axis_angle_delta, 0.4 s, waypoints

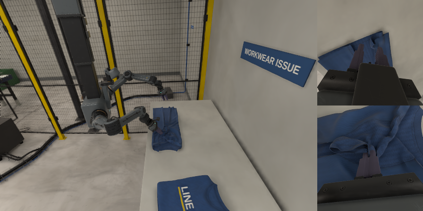R 543 -333 856, 63 -13 -77, -20 -98 0, 3. L 701 159 916, 36 -7 -93, 74 -58 34, 31. Base. Camera 360 -1347 1713, 15 86 -49, 98 -19 -5

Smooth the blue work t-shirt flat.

right position: -0.1 -0.2 -1.0; rotation: -0.18 -0.98 -0.01 11.8; gripper: 0.0
left position: 0.0 0.0 0.0
base: 0.0 0.0 0.0
